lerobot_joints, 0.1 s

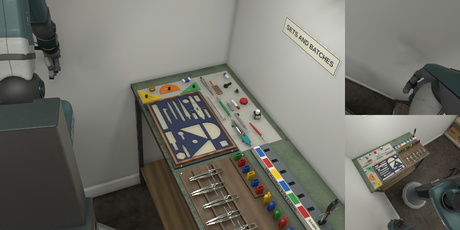R joints 3 24 134 7 0, 431 -4 1037, -37 2 -93, 93 -4 -37, 18, tips 17 24 106, 17 70 108, 6 44 74. Torso joints 808. Base. Camera -690 -266 1893, 70 -13 -70, -15 -99 3
{"j1.pos": 3.0, "j2.pos": 23.9, "j3.pos": 133.5, "j4.pos": 7.5, "j5.pos": -0.3, "grip.pos": 19, "thumb_x.pos": 16.6, "thumb_y.pos": 23.8, "thumb_z.pos": 106.4, "index_x.pos": 16.9, "index_y.pos": 70.1, "index_z.pos": 107.6, "middle_x.pos": 6.1, "middle_y.pos": 43.6, "middle_z.pos": 74.5, "t1.pos": 807.5, "forward.pos": 0.0, "left.pos": 0.0, "turn_left.pos": 0.0}

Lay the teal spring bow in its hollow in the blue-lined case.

{"j1.pos": 3.2, "j2.pos": 24.0, "j3.pos": 133.5, "j4.pos": 7.5, "j5.pos": -0.4, "grip.pos": 19, "thumb_x.pos": 16.7, "thumb_y.pos": 24.5, "thumb_z.pos": 105.7, "index_x.pos": 17.0, "index_y.pos": 70.2, "index_z.pos": 107.6, "middle_x.pos": 6.1, "middle_y.pos": 43.6, "middle_z.pos": 75.1, "t1.pos": 807.5, "forward.pos": 16.2, "left.pos": -0.9, "turn_left.pos": -6.8}
